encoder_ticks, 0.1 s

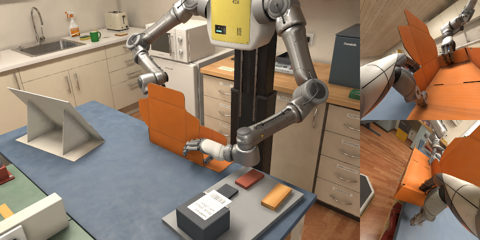R joints 32 52 -71 115 49 -39 -6, 474 -130 875, 2 -1 -100, 26 97 -1, 86, tips 10 2 135, 24 107 136, 7 102 135, -12 108 132. L joints 18 37 -29 77 129 -50 -82, 561 149 877, 7 -71 -70, -44 61 -66, 58, tips 13 -16 131, 25 -90 135, 7 -90 135, -11 -91 131. Torso joints 899. Base. Camera 1377 886 1592, -63 -63 -45, -68 73 -6
2414,2637,1240,3358,2607,1599,1977,86,10,2,135,24,107,136,7,102,135,-12,108,132,2252,2465,1714,2926,3517,1476,1118,58,13,-16,131,25,-90,135,7,-90,135,-11,-91,131,899,0,0,2048

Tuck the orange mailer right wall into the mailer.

2506,2645,1183,3319,2789,1628,1814,84,9,2,135,24,105,136,6,99,135,-11,107,132,2252,2455,1721,2907,3519,1458,1096,71,11,-1,131,26,-86,135,6,-90,135,-11,-91,131,898,0,0,2048
